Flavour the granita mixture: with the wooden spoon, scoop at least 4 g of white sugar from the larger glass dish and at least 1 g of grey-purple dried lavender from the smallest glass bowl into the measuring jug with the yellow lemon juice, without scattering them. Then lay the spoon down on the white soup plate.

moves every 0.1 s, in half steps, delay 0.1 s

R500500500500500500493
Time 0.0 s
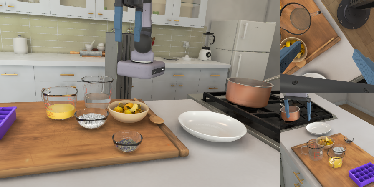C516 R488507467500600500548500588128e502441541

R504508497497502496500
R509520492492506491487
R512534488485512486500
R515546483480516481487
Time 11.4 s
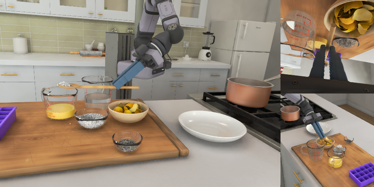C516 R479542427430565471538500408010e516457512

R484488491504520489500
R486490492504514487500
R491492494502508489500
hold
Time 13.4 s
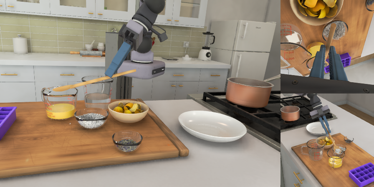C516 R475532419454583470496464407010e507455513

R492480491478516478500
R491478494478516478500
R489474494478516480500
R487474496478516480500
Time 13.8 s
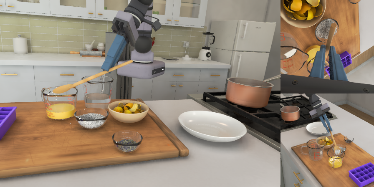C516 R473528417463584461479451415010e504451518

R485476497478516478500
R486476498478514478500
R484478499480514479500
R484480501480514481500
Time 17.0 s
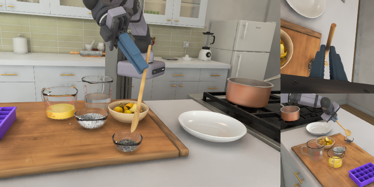C516 R504523399558568455521434428010e486470502

R498504500501506492500
R496506499499512484500
R494508499497514482500
R494508499497514482500
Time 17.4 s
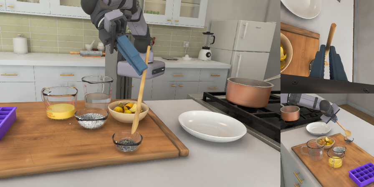C516 R503523398561563451512433427010e485469503

R496508499499514482500
R496508499499514482500
R494510499498516480500
R494510501498516480500
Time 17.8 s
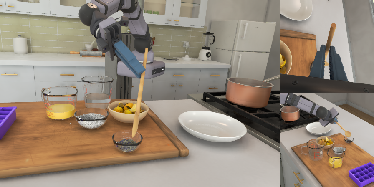C516 R502525398563553444494431428010e484467505

R496508501498516480500
R496510499497514482500
R496516499497512484500
R498522498500508488500
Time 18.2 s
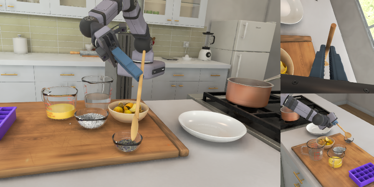C516 R501527398563543436476432431010e483465507

R500526500
R502526500500500502500
R504518499500494510500
R506508501501488518500
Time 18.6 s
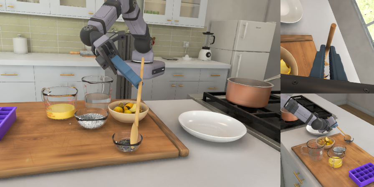C516 R501533398563542435474432431010e482467506

R507504503502482524500
R507504503503478528500
R507502503503476530500
R506502501505478530500
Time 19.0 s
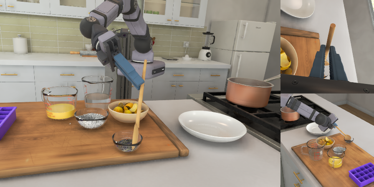C516 R502534398563554445497431428010e483468504

R506502501505478530500
R505502503503478528500
R503502504503478528500
R502502502505478528500
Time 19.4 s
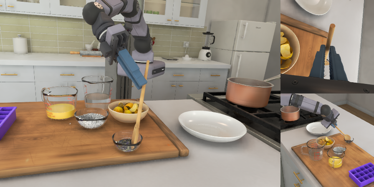C516 R503534399557570457524435428010e486472501

R498504500503482528500
R492506501501484526500
R491508504500486524500
R490508502498486525500
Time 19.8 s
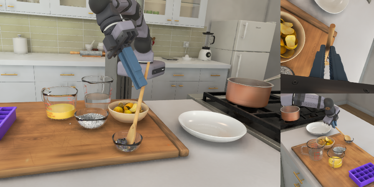C516 R502535399547581466546444431010e488476497

R498510502499484527500
R507510505499484529500
R511512506499482531500
R512512508500482533500
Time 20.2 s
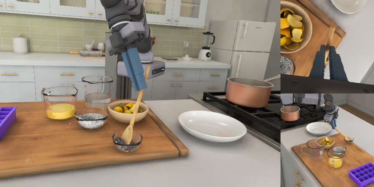C516 R502537400533589470564455438010e492476496

R511512506500482533500
R511510506502484534500
R509510505502484534500
R511512504502484534500
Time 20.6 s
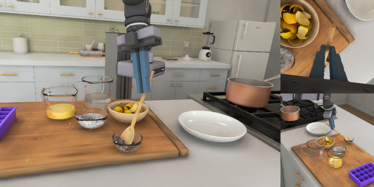C516 R505540401514595474581474448010e500475496

R513514504502486534500
R513514502502488534500
R511514502500486535500
R507516505496488533500
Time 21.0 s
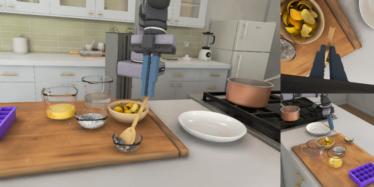C516 R507543402492597475590497457010e508476495

R504520511487492531500
R506524513478496524500
R508528513472498513500
R510530512466502504500
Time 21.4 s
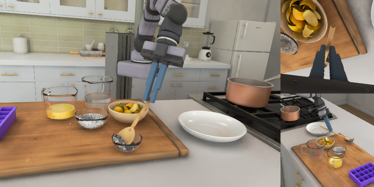C516 R508548404473589463591511461010e515468502

R511530514465504500500
R513528518469502499500
R513522516474502501500
R510510510478500504500
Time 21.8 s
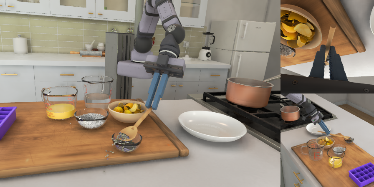C516 R511554407472577443591502458010e517459510

R505502505487500504500
hold
hold
R498500498
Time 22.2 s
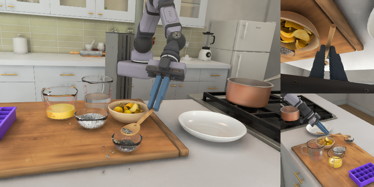C516 R512554408470572437591500458010e518458511

hold
hold
hold
R498500498
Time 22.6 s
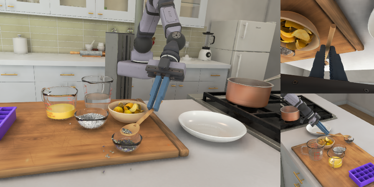C516 R512554408470572437591500457010e518458511

hold
R500500500
hold
R500496502498500500500
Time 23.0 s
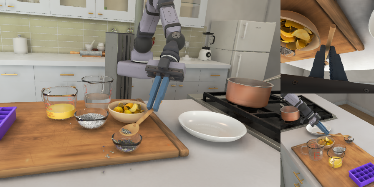C516 R511555408470572437590500457010e518458511

R500486502494502503500
R498478502492504503500
R496476503491508506500
R493478505491510506500
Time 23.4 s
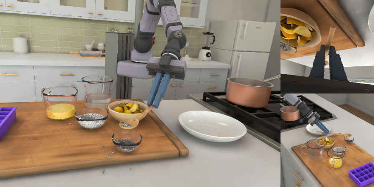C516 R511551408467568435589500455010e518457513

R490480510491516506500
R484482513493520505500
R478484516494524503500
R476486516498526500500
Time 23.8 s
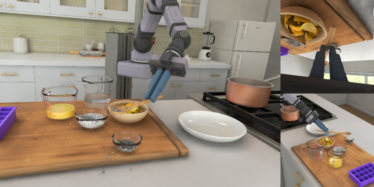C516 R508547411457563435583500445010e520456514

R473488517500526500500
R471490519500524500500
R469492518500524500500
R466492516500524500500
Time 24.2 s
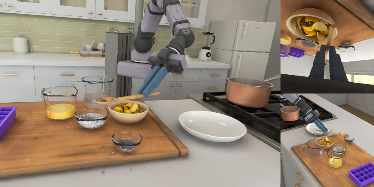C516 R502544415446563444571499430010e521457513

R466496516500524500500
R464496516500524500500
R464496514500522502500
R466498514500522502500
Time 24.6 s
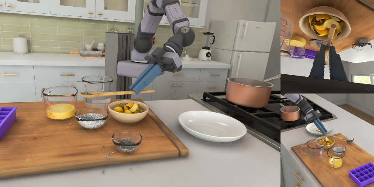C516 R495543418437563455557499418010e521458512

R466500514502520500500
R466498512502520498500
R466496512502518498500
R466496512502518498500
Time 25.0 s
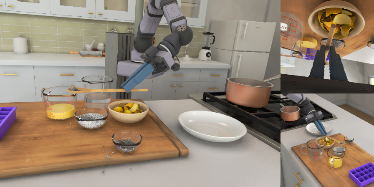C516 R487543421431564466544500410010e520460509

R467494510501518496500
R467494510503516493500
R469492510503514493500
R471492509503514491500
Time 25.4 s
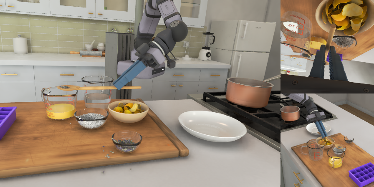C516 R480542424430567476532500405010e517461508

R477492506502512489500
R483492505503508491500
hold
R498498500500500498500
